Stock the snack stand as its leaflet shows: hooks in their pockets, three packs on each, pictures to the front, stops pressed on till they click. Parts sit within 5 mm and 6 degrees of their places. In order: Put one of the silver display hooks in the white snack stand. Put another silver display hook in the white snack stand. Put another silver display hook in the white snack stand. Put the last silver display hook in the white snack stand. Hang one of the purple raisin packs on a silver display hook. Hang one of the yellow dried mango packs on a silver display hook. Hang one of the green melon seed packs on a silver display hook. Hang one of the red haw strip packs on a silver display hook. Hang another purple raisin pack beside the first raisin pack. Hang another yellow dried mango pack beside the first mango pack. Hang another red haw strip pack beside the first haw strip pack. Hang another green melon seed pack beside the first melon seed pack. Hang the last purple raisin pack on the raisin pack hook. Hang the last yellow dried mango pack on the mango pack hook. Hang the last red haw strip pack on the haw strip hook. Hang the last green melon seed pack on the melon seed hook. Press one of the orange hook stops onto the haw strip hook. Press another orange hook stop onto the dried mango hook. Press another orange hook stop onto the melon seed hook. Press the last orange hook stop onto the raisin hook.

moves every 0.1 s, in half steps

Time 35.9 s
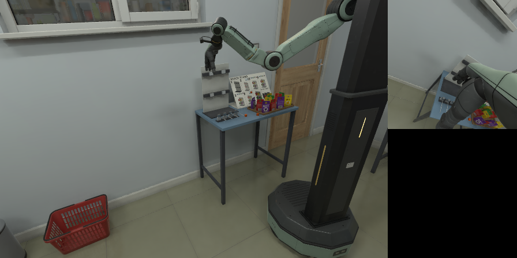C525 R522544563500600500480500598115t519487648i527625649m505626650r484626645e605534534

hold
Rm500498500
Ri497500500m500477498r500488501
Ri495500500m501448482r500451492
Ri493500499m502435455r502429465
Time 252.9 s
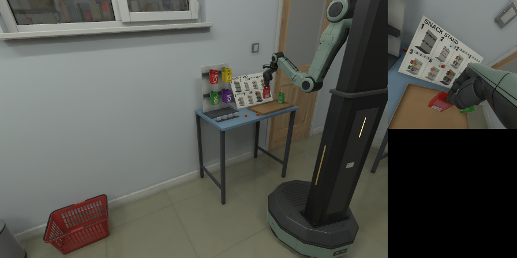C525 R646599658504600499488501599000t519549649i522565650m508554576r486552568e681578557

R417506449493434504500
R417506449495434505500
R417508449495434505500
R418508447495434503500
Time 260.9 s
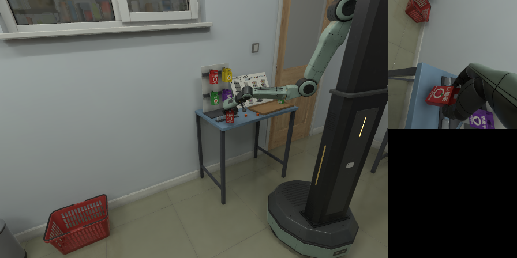C525 R559631595518579559404500529033t520521649i520593650m508553583r486549575e663577540

R498436507498496500500m500500496r500500497
R495416512498492500500m500500496r500501497
R491400523500482498500r500501497
R488394534500472498500m500500497r500501497
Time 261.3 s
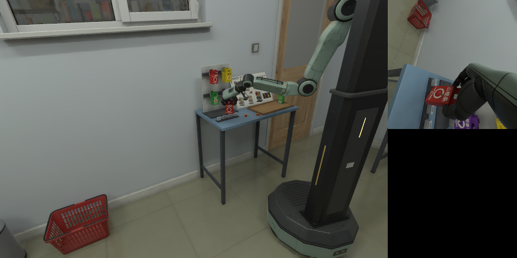C525 R557611599512579560402500519033t519521649i519593650m508553579r486550571e663577541

R486390543500466498500m500501497r500501497
R487390547500462500500
R486392551500460500500
R485394553500460500500t501510499r500502499
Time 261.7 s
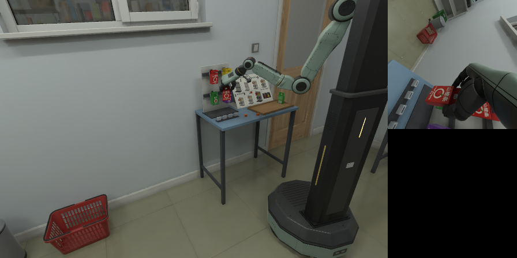C525 R553587609493579561401500489033t519521649i519593650m508554576r486550568e659575548

R485400555500460500500
R485408555500464500500
R483424556500470500500
R483442554498476500500
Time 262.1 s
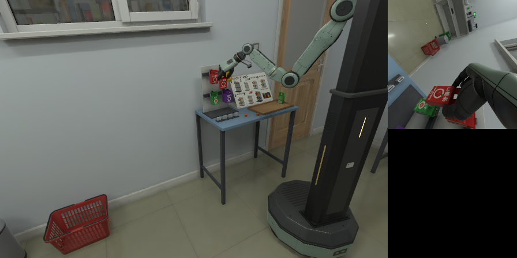C525 R549568621478579557407500463033t520521649i519593650m508554576r486552568e649568562

R482462550499486502500
R483480546500494502500
R484492535500496500500
R488496526
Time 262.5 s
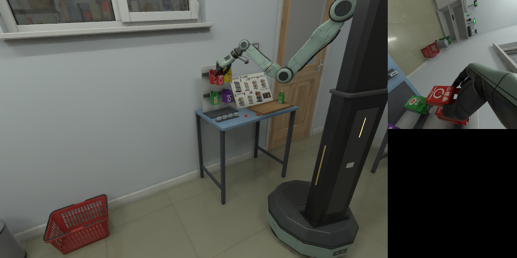C525 R545564630474579555409500458033t520521649i519593650m508554576r486552568e644562571

R493500514
hold
hold
hold
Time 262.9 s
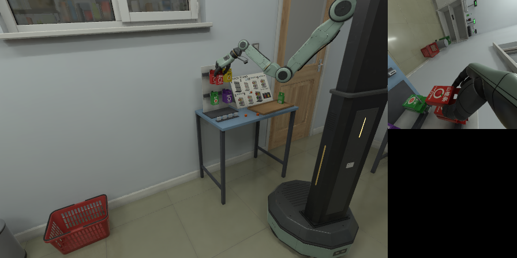C525 R545564632474579556409500458033t520521649i519593650m508554576r486552568e643562572

hold
hold
R495498512
R490498523
R487498528
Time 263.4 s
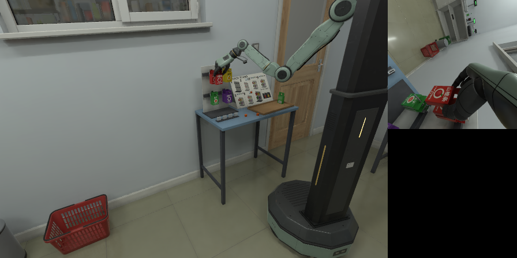C525 R544564634474579556409500458033t520521649i519593650m508554576r486552568e642560573

R487498530500498500500
R487500528
R486500526
R491504521
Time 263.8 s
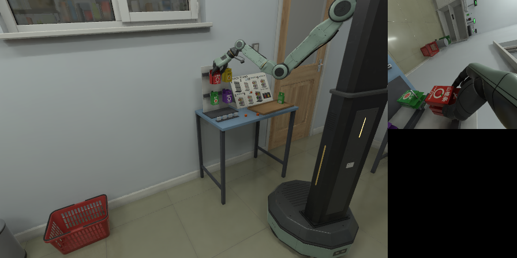C525 R540564640474579555410500457033t520521649i519593650m508554576r486552568e639556577

R494506518500500500500
hold
R499502502
hold
